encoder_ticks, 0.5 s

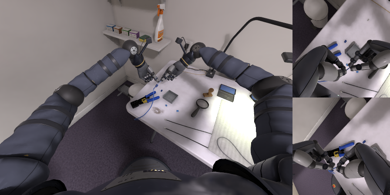R joints 80 47 -79 79 119 -74 54, 551 -146 937, -56 72 -40, 68 11 -73, 0, tips 15 43 124, 17 54 126, 7 45 63, -10 43 56, -22 42 51. L joints 73 9 -63 75 81 -83 93, 546 -111 936, -49 -68 -55, -67 -11 73, 0, tips 16 -42 124, 17 -52 126, 6 -45 63, -10 -43 56, -22 -41 51. Torso joints 614. Base. Head -6 52. Camera 125 -8 1319, 62 -6 -78, -10 -100 0
2957,2583,1146,2946,3405,1207,2667,0,15,43,124,17,54,126,7,45,63,-10,43,56,-22,42,51,2881,2155,1329,2897,2966,1104,3105,0,16,-42,124,17,-52,126,6,-45,63,-10,-43,56,-22,-41,51,614,0,0,2048,1984,2636

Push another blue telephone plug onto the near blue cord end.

2957,2583,1146,2945,3405,1207,2667,0,17,55,119,19,41,121,7,45,63,-10,42,56,-22,41,51,2815,2249,1321,3110,2821,1231,3359,7,15,-31,124,15,-63,126,7,-43,73,-10,-40,66,-21,-39,56,614,0,0,2048,1984,2636
